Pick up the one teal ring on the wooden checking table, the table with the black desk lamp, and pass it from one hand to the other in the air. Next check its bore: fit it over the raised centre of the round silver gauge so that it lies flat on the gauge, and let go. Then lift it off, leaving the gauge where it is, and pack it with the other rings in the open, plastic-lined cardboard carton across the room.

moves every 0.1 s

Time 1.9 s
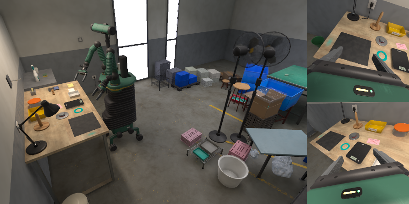C532 R255733762478558422403497525110e316631828 L339734654442566453438501578110e379631738

R501499501500500500460 L501498501
R501501497500500500460 L499499501
R501505491501499500460 L497500502500501500500
R501511481502497500460 L494501502500502500500
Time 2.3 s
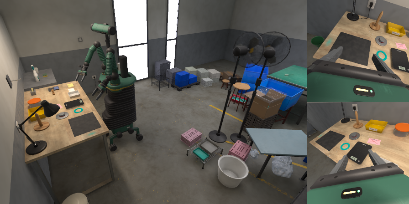C532 R255734760478558422403497525076e315632827 L339734654442566453438501578110e379631738

R502518470504496499470 L492501503500503499500
R503523462505496499500 L488503503500504499500
R503526458505495499500 L484504504500505499500
R503527456505494499500 L481505505501506498500
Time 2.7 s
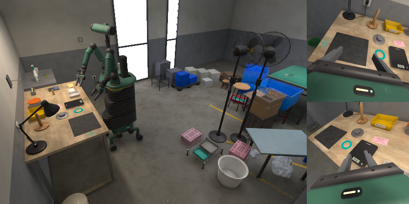C532 R256746743485564425401497517046e303635820 L332736655440568457443502582110e378631736

R504527455506494499500 L479506506501507498500
R504527455506495500500 L477507507500507498500
R504527455505495500500 L476507508500507498500
R504527455505495500500 L476507509501508498500
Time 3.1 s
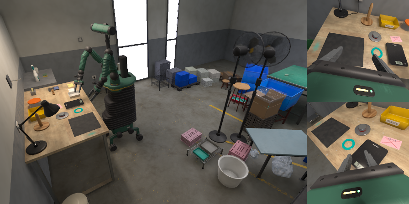C532 R258758723492570429400498508046e291644808 L322740657438570464452503588110e376632731

R503527456506495499500 L477506509501508498500
R503526456506495499500 L477506510500507499500
R501526456505495500500 L477506511500507499500
R502526456504495500500 L479506511500507498500
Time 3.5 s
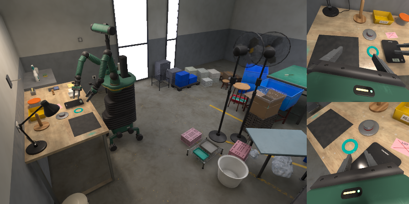C532 R259770704499576435400499500046e283656795 L312743661437572472462503593110e373633727

R502526456504496500500 L482505509500506498500
R502525457504496500500 L485504508501505499500
R502523459504496500500 L488502507501504499500
R502519467503497500500 L492501506500503500500
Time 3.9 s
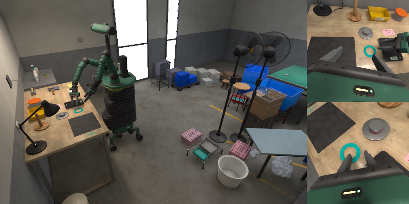C532 R260782686504580440400500493046e287671777 L306745663436574477469503595110e371634724

R501512478 L494500505500502500500
R500505490501500501500 L497499504
R500500498
R500498501
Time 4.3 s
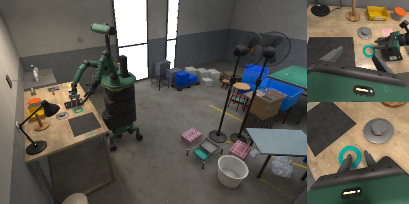C532 R260784682504581442400500493046e290677771 L305746664436574478470503595110e371634723

R500498501499500500500
hold
hold
R501499502
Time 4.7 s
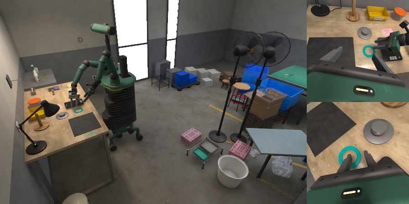C532 R260784682504581441400500493046e290677771 L305746664436574478470503595110e371634723

hold
hold
L501497503
hold
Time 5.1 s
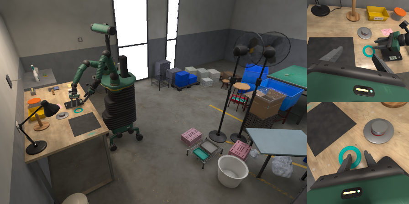C532 R260784682504581441400500493046e290677771 L305746664436574478470503595110e371634724

hold
L500498502
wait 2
R500503497
R500509493
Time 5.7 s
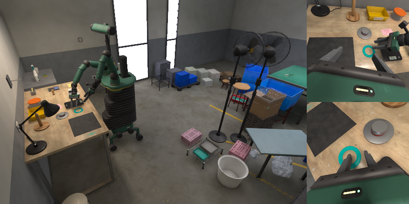C532 R260785681504581441400500493046e290678770 L305745665436574477470503595110e371634724

R501516491
R501518491e496521494
R501516494e495518497
R500511498e496513498
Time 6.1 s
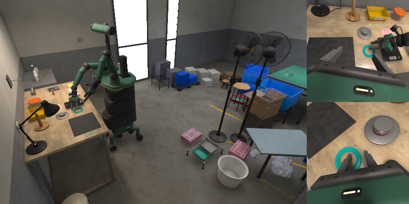C532 R260793677505581442400500492046e289686768 L305745664436574478470503595110e371634724

R500505500e499507499
Re501503499
hold
R501498501500500500460
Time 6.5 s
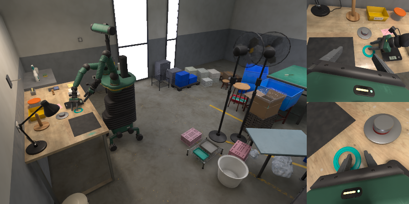C532 R260794677504581441400500493046e289688767 L305745665436574477470503595110e371634724

R501498501500500500460
R501498501500500500460
R500498502500500500473
hold
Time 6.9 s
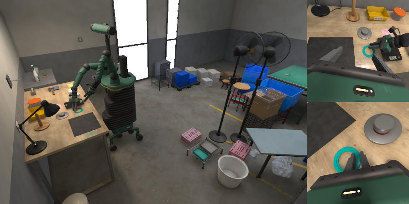C532 R260794677504581442400500493018e289688767 L305745665436574478470503595110e371634724

hold
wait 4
R501497502
R501497503
hold
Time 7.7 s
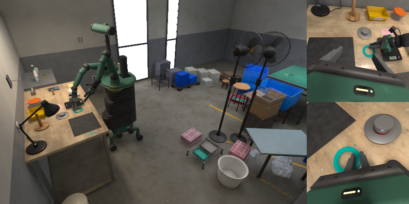C532 R260794677504581442400500493018e289687767 L305745665436574478470503595110e371634724

hold
R501498501
hold
R501497501 L498499503500501500500
R500492502 L493501506500503499500
R500485502 L483505511500506498500
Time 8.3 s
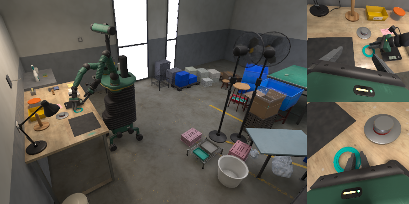C532 R261793677504581442400500493018e289686768 L304746665436574478471503596110e370634723

R499477503500498500500 L471509518500510497500
R495470504500497500500 L462512524501513497500
R489467508500496500500 L457515527501514496500
R483467512500495500500 L455516528501515496500
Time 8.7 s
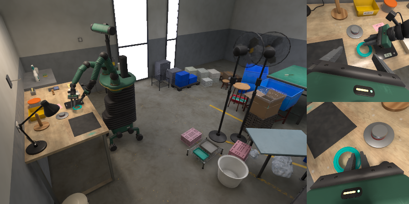C532 R259783678506581441401500490018e290679770 L291751672437577489486503599110e363637717

R477469516500494500500 L454515529501515496500
R475471517500493499500 L455515528501515496500
R476474516500494499500 L458514527500515496500
R480479513500495500500 L464512523500513497500
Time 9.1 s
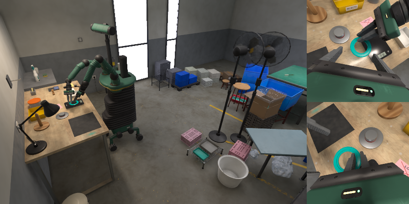C532 R248770684512581442402500480018e286676775 L269759685442581506511501599110e351644712

R487485509500496500500 L475508517500509498500
R493491506 L486504510500505499500
R499495503 L495500505
hold
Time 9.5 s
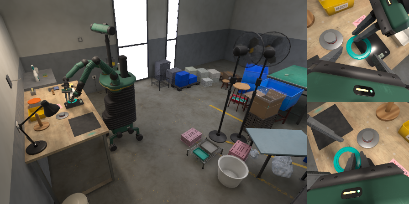C532 R244766687514581443403500477018e284676776 L262762689445583511520500598110e344647711

R501498501
hold
hold
L496501502
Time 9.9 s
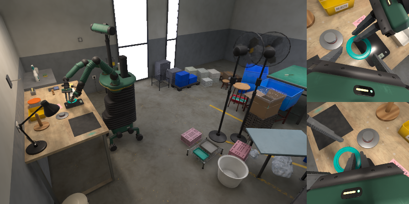C532 R244766687514581443403500477018e284676776 L262762689445582511520501598110e344647711

L492504504501500500500
L489508505
L487509505501500501500
L487507505
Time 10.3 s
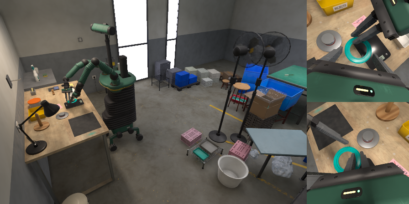C532 R244766687513581443403500477018e284676776 L257765691444582512520499598110e341651709

L488504504
L490501504
L492500503
L496499502
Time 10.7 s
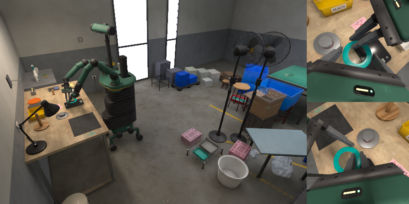C532 R244766687514581443403500477018e284676776 L253767691444582512520499598110e338653709

hold
hold
L500498502500500500460
L500498502500500500460
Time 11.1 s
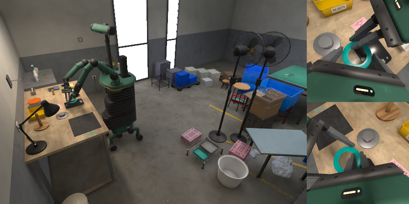C532 R244766687514581443403500477018e284676776 L252767692444582512520499598105e337653709

L500498501500500500490
L501498501500500500490
L501498501500500500490
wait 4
R500498502500500500524
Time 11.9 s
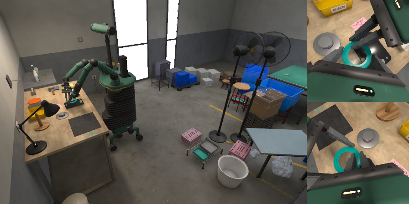C532 R244766687514581443403500477018e284676776 L252767692444582513520499598104e337653709

hold
hold
L500499502
R501495503
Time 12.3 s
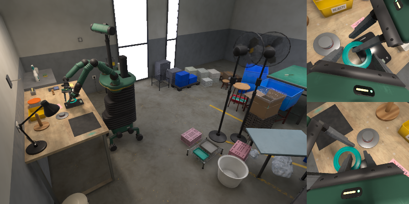C532 R244766687514581443403500477042e284676776 L252767691444582513520499598104e337653709

R500490507
R498482514
R496473522
R494470531 L500499499500498500500
